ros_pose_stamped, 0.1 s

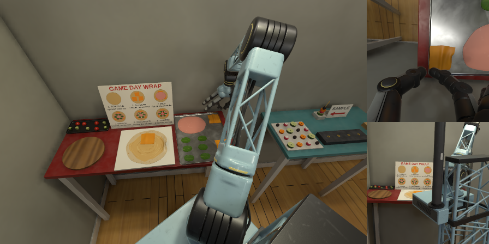R 534 -577 114, 1 1 -100, 52 86 2, 4, tips 0 -15 176, 30 124 157, 0 13 178, -30 124 157. Base. Camera 4 154 839, 56 -43 -71, -60 -80 0
pose: {position: {x: 0.5338, y: -0.5773, z: 0.1141}, orientation: {x: 0.268, y: 0.963, z: 0.007, w: 0.004}}
gripper: {position: 0.0042}
thumb: {thumb_x: 0.0000, thumb_y: -0.0150, thumb_z: 0.1758}
index: {index_x: 0.0303, index_y: 0.1242, index_z: 0.1571}
middle: {middle_x: 0.0000, middle_y: 0.0125, middle_z: 0.1781}
ring: {ring_x: -0.0303, ring_y: 0.1242, ring_z: 0.1574}
base: {forward: 0.0000, left: 0.0000, turn_left: 0.000}

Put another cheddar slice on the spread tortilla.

pose: {position: {x: 0.5468, y: -0.5577, z: 0.0994}, orientation: {x: 0.277, y: 0.961, z: -0.007, w: -0.002}}
gripper: {position: 0.0244}
thumb: {thumb_x: 0.0000, thumb_y: -0.0262, thumb_z: 0.1758}
index: {index_x: 0.0303, index_y: 0.1245, index_z: 0.1568}
middle: {middle_x: 0.0000, middle_y: 0.0241, middle_z: 0.1781}
ring: {ring_x: -0.0303, ring_y: 0.1244, ring_z: 0.1569}
